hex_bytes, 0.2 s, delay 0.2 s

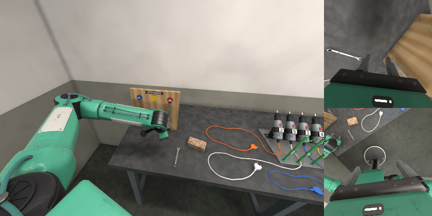R 299 3 137, 0 100 0, 87 0 -49, 110. L 2 532 492, 7 89 45, -25 -42 87, 46. Base. Head 29 35. Camera 659, 0 58 82, 100 0 0

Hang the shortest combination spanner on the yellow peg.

8008008008008008000007806D882C8F89104C1941800800800800800
